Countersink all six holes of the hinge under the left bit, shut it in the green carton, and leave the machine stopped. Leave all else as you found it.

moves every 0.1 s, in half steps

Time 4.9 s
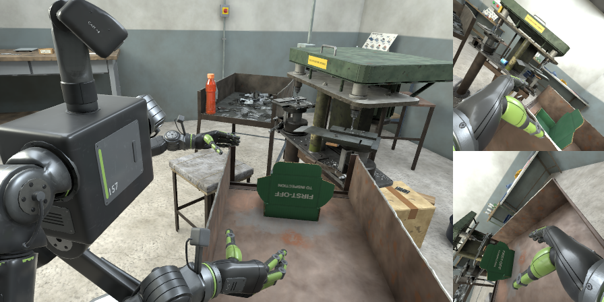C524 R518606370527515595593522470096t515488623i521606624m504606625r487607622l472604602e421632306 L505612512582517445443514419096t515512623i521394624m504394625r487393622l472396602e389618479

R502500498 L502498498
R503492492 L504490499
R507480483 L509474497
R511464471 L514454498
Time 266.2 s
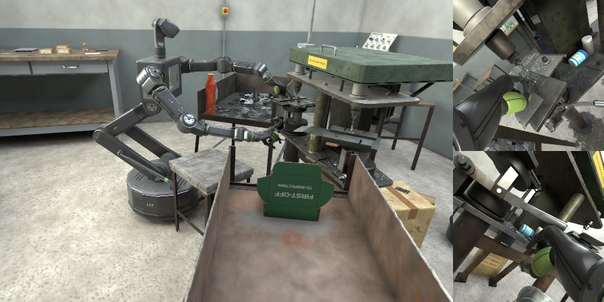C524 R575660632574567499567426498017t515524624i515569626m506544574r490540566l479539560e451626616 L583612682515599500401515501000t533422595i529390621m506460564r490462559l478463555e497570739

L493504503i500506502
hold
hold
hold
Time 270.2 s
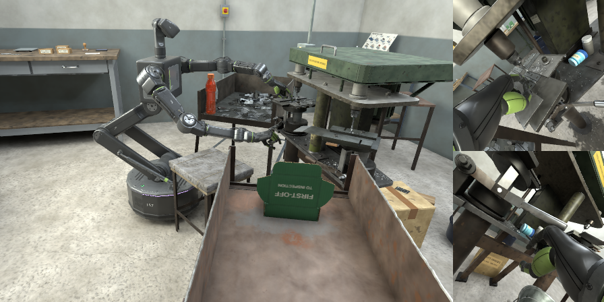C524 R575660633574567499567426498017t515524624i515569626m506544574r490540566l479539560e451626616 L583612681515599500401515501000t533422595i529391621m506460564r490462559l478463555e497570738

L468502488i500507502
L464502488
L468502488
L477502494i500507503
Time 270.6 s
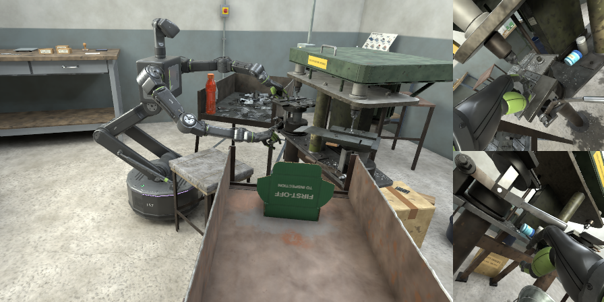C524 R575660633574567499567426498017t515524624i515569626m506544574r490540566l479539560e451626616 L577612678516599500401516501000t533422595i529391621m506460564r490462559l478463555e497570741

hold
L492494501
L494488501i500505502
L491484505
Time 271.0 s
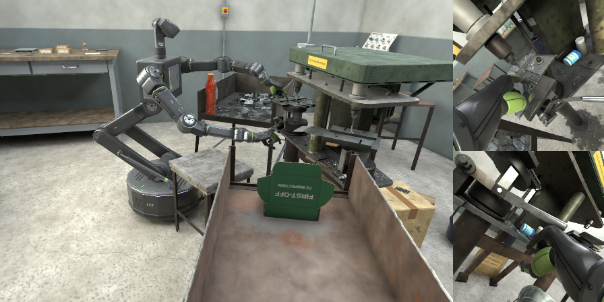C524 R575660633574567499567426498017t515524624i515569626m506544574r490540566l479539560e451626616 L577611678515599500401515501000t533422595i529394623m506460564r490462559l478463555e497569741

L492482511i500501501
L507482517i500498500
L523488520i500496498
L529496519i500496498
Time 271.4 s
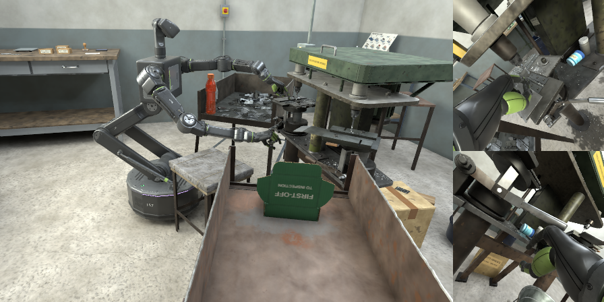C524 R575660633574567499567426498017t515524624i515569626m506544574r490540566l479539560e451626616 L580609681514599500401514502000t533422595i529393622m506460564r490462559l478463555e497568741

L523500518
L512504514
L503508507
L497510504
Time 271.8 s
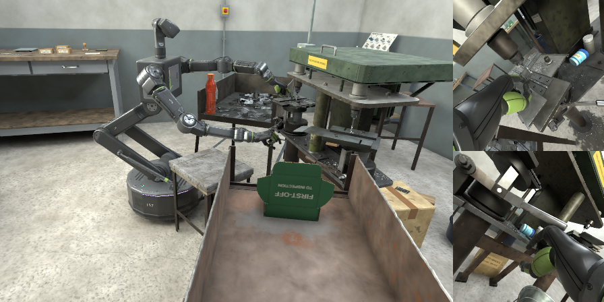C524 R575660633574567499567426498017t515524624i515569626m506544574r490540566l479539560e451626616 L584612683514599500401514502000t533422595i529391621m506460564r490462559l478463555e497570739

L495510503
hold
R502478502
hold
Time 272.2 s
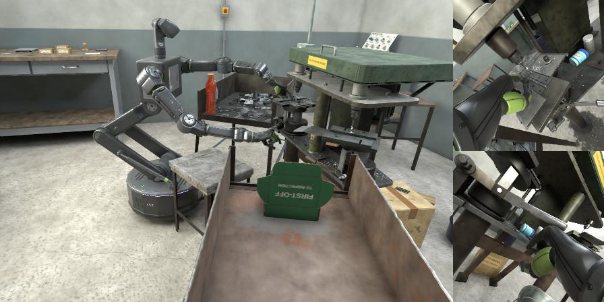C524 R575660633574567499567426498017t515524624i515569626m506544574r490540566l479539560e451626616 L584612683515599500401515502000t533422595i529389621m506460564r490462559l478463555e497571739

hold
L493502505
hold
Li500502501
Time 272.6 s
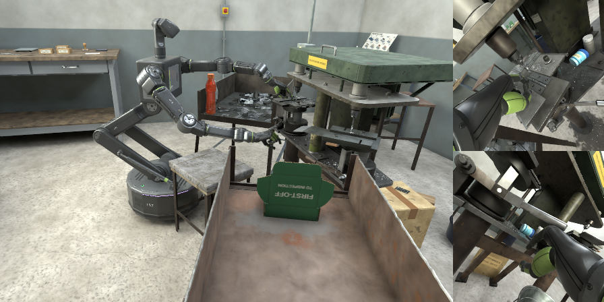C524 R575660633574567499567426498017t515524624i515569626m506544574r490540566l479539560e451626617 L584613683515599500401515502000t533422595i529389621m506460564r490462559l478463555e497571739

hold
Li499503501
hold
Li499504502
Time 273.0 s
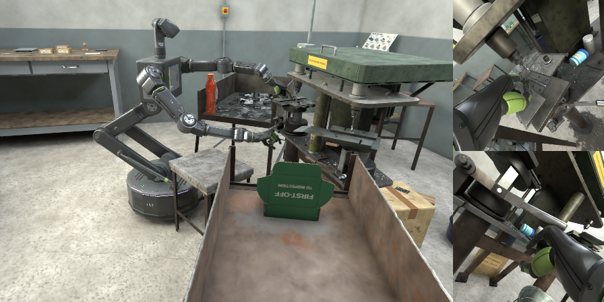C524 R575660633574567499567426498017t515524624i515569626m506544574r490540566l479539560e451626617 L584613683515599500401515502000t533422595i529389621m506460564r490462559l478463555e497571739

hold
Li500504502
hold
Li500503501
